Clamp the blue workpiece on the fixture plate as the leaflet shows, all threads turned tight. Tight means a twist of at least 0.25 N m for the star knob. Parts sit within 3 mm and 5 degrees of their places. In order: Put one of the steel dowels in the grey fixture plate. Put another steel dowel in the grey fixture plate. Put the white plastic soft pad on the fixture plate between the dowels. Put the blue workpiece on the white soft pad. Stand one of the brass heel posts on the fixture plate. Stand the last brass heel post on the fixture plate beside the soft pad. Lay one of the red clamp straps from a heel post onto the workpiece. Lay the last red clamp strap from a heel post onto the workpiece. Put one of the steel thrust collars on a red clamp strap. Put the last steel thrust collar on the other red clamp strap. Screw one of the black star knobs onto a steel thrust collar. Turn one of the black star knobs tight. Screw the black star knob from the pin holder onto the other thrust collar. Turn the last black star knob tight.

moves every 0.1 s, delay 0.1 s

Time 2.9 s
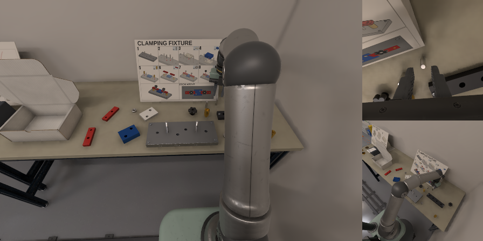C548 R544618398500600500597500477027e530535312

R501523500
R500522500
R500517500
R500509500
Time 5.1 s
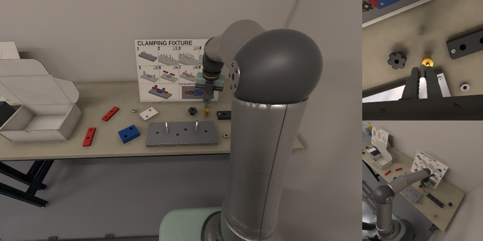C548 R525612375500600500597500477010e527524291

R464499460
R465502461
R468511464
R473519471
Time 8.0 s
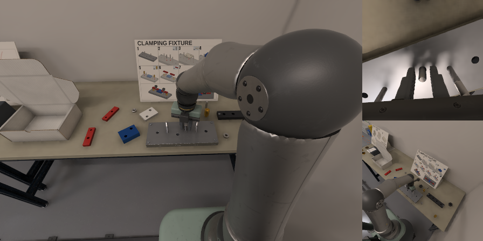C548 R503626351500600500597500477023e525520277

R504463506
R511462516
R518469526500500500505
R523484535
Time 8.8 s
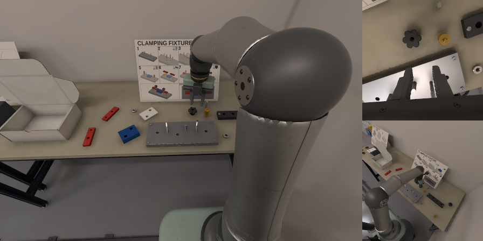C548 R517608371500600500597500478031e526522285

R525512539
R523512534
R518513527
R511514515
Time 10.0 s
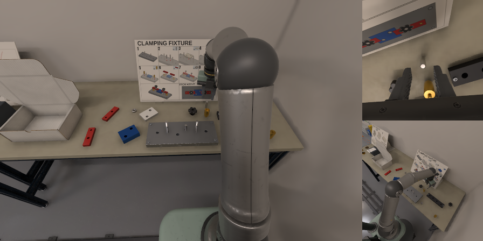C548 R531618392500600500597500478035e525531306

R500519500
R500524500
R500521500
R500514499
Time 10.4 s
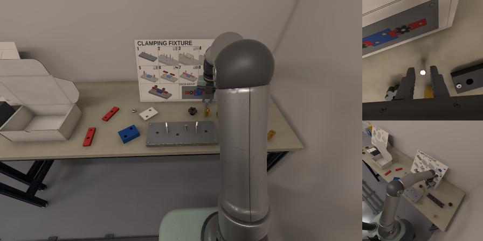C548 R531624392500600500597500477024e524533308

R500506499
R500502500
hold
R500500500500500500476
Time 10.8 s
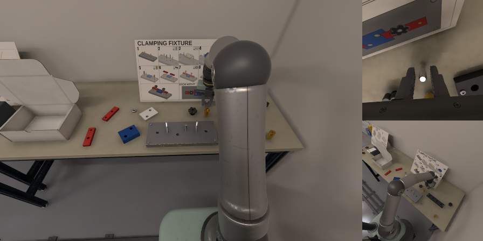C548 R531630391500600500597500477024e524534309

hold
hold
hold
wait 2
R500492500
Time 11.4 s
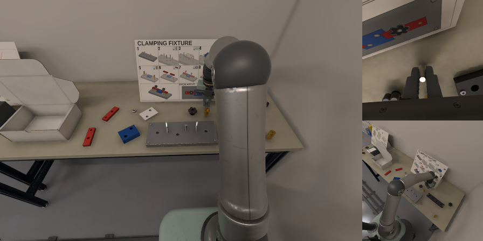C548 R531630391500600500597500477010e524534309

R499483499
R493476491
R485474481
R477477470
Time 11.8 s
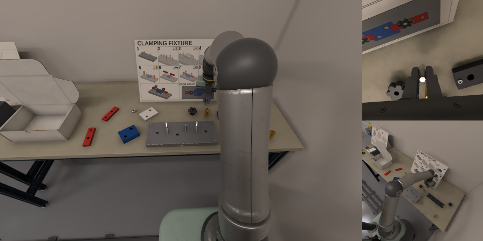C548 R529623390500600500597500478010e524531306

R472482463
R469486459
R469489458
R469490459
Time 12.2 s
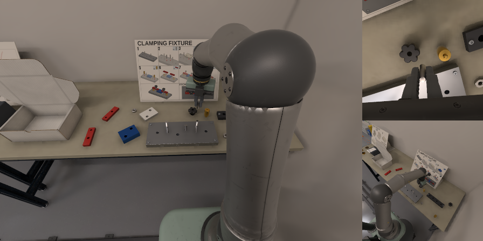C548 R518615375500600500597500477010e524524290

R469490459
R468493458
R469499459
R473511465
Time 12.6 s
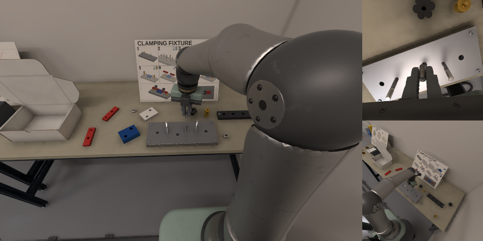C548 R504611356500600500597500477010e527519275

R479522473
R488524485
R496519495
R500510500
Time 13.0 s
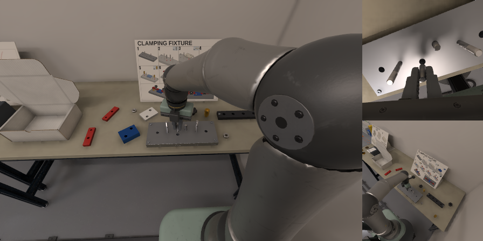C548 R494619344500600500597500477010e527518271

R500503500
hold
hold
R500503501
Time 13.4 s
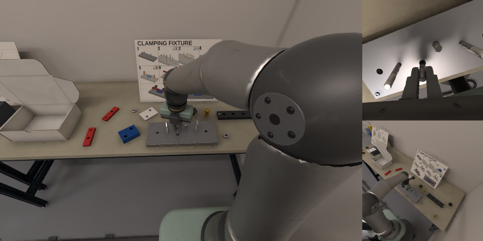C548 R494621344500600500597500477010e526519272

R501507501
R501510500
R500511500
R500511500
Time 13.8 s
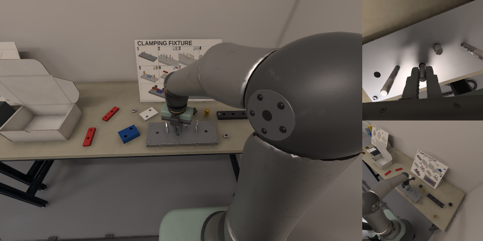C548 R495624344500600500597500477010e525519273

R500510500
hold
R500501500
hold
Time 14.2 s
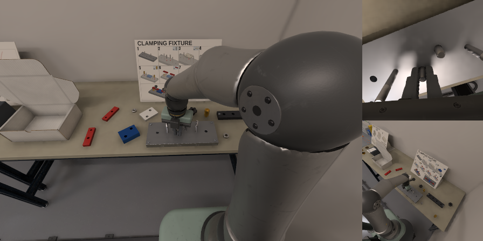C548 R495628344500600500597500478010e524519275

hold
R500501500500500500513
hold
hold
hold
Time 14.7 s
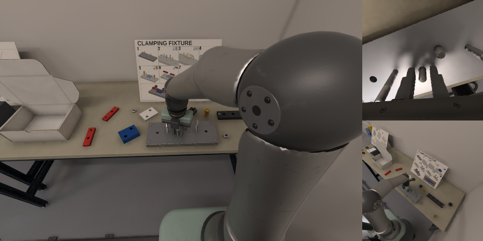C548 R495628344500600500597500478023e524519275

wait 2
R500492500
R500483500
R499469501
R498459502500502500500
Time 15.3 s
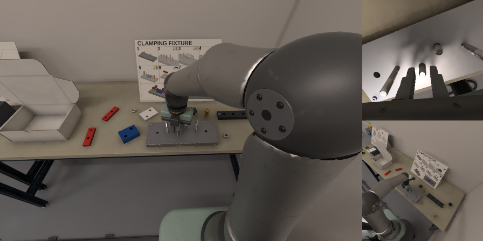C548 R495623344500600500597500477023e525519273

R494453505500507500500
R488455511500511500505
R480469519500512500500
R472486526499513500515
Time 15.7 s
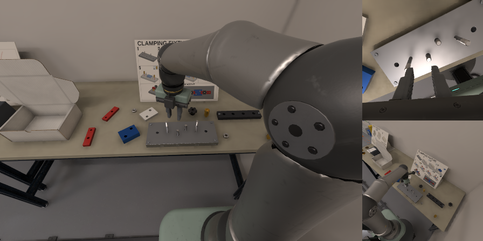C548 R492605347500600500595500468028e528518269

R467505530499513500500
R467518531500513500516
R467524531501513500500
R467526531501513500517
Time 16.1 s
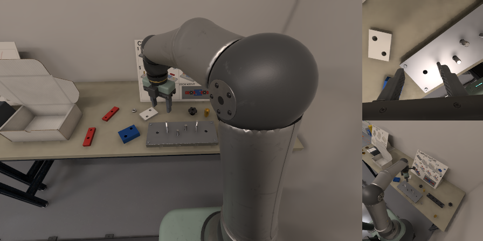C548 R477606361500600499585500448059e518522282

R467527530500513500500e468521531
R469528529500513500503
R472528526501512501500
R478527522501510501500
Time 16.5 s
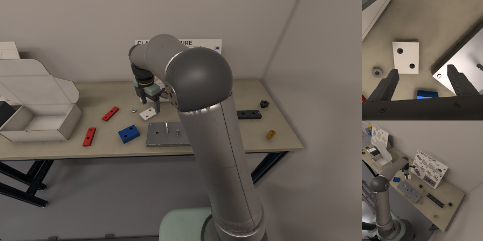C548 R463617374501600499574499432079e505531296

R486522513500507500500
R494516505
R499507501501501501500
hold
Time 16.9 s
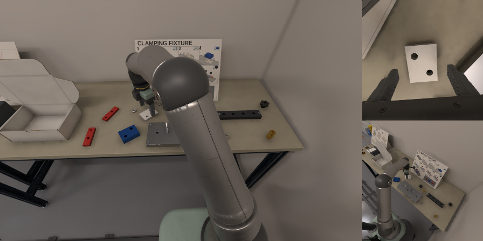C548 R458626378500600499568499426079e498538303

hold
R501504500500500500495
R501508501500500500488
R500514501
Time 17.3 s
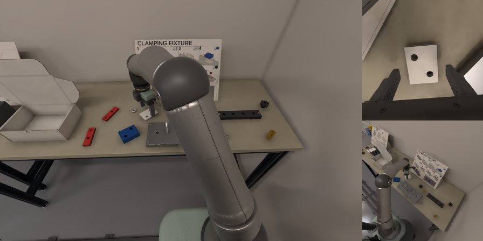C548 R458627379500600500567500426067e498538303

R500517500
R500515500
R500509500
R500505500
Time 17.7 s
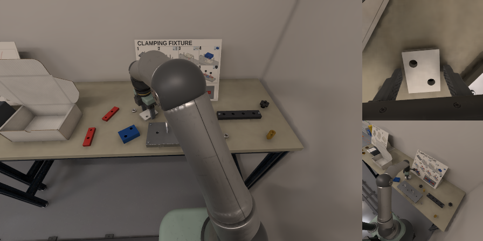C548 R458633379500600500567500426067e497539305

hold
hold
R500500500500500500478
hold
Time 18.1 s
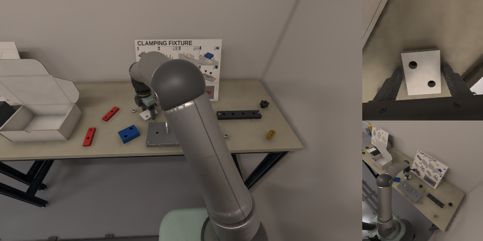C548 R458634379500600500567500426065e497540305

hold
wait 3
R500492500
R501485499
R506480496500503500500
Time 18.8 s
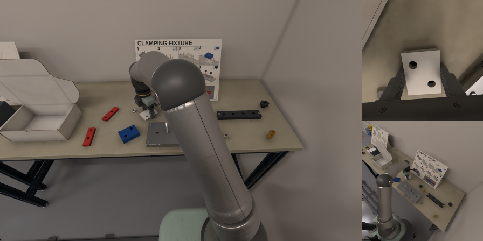C548 R458634379500600500567500426055e497539305

R512477492500507500500
R521473484500510500500
R528470478500512500500
R532469475500514500500
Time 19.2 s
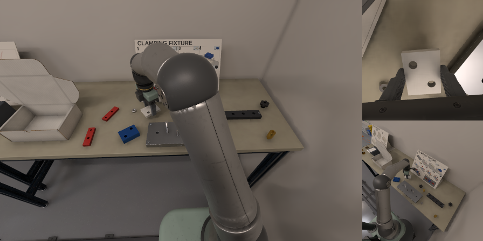C548 R462625376500600500562500421055e502533298

R533471475499514499500
R534471474499514499500
R534472474499514500500
R535474473500514500500
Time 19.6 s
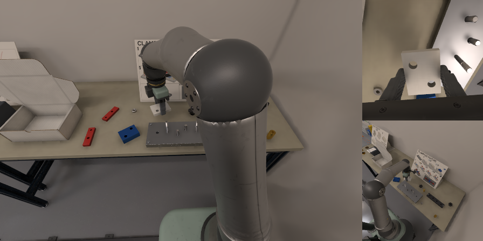C548 R476611365500600500544500410055e513524285

R535479474500514499500
R533493475499513499500
R529511479499512500500
R519529486500512500500
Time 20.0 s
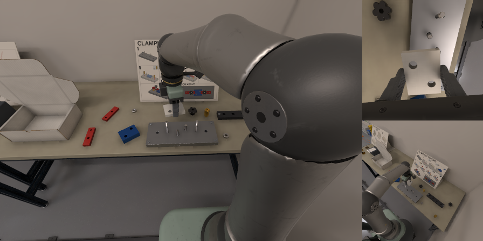C548 R491601353500600500524501403055e526519271

R511538492500512500500
R505533497500508499500
R502520499500504500500
R500509500500502500500
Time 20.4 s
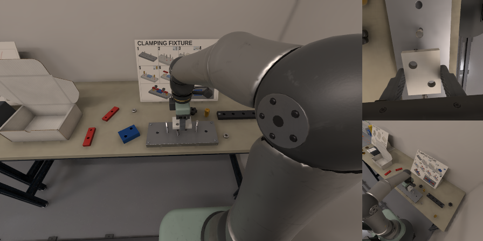C548 R499614348500600500506500400055e527518271

R500503500
hold
hold
R500503501
